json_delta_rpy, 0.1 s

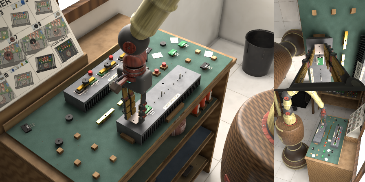R 411 -252 93, 0 0 -100, 59 -81 0, 31. Base. Camera 616 502 890, -20 -72 -67, -96 28 -2

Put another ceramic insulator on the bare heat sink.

{"arm": {"position": {"x": -0.3, "y": 0.1, "z": -1.7}, "grip": 0.21}}
